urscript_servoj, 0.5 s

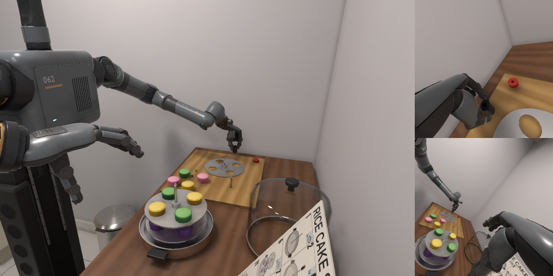R joints -8 46 35 130 109 -80 -34, 436 -289 332, 25 44 -86, 44 75 50, 96, tips 17 -13 122, 29 106 123, 6 107 125, -18 107 121. L joints 12 65 -29 94 26 -66 91, 577 500 77, 10 -6 -99, -55 -83 0, 7, tips 16 -30 123, 25 -63 124, 6 -44 68, -13 -40 60. Torso joints 762. Base. Camera 705 -627 544, -22 91 -35, 97 24 1
servoj([-0.1310, 0.8041, 0.6169, 2.2716, 1.9065, -1.3944, -0.5972]) # right
rq_move(0) # right
set_thumb([0.017, -0.013, 0.122]) # right
set_index([0.029, 0.106, 0.123]) # right
set_middle([0.006, 0.107, 0.125]) # right
set_ring([-0.018, 0.107, 0.121]) # right
servoj([0.2083, 1.1323, -0.4994, 1.6439, 0.4528, -1.1523, 1.5831]) # left
rq_move(236) # left
set_thumb([0.016, -0.030, 0.123]) # left
set_index([0.025, -0.063, 0.124]) # left
set_middle([0.006, -0.044, 0.068]) # left
set_ring([-0.013, -0.040, 0.060]) # left
set_torso([0.762])
set_base([0.000, 0.000, 0.0000])

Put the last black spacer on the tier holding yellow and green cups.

servoj([0.1675, 1.1963, -0.5174, 1.9750, 0.4535, -1.2137, 1.5386]) # left
rq_move(255) # left
set_thumb([0.019, -0.039, 0.121]) # left
set_index([0.024, -0.053, 0.122]) # left
set_middle([0.006, -0.044, 0.065]) # left
set_ring([-0.013, -0.042, 0.057]) # left
set_base([0.000, 0.000, -0.0002])
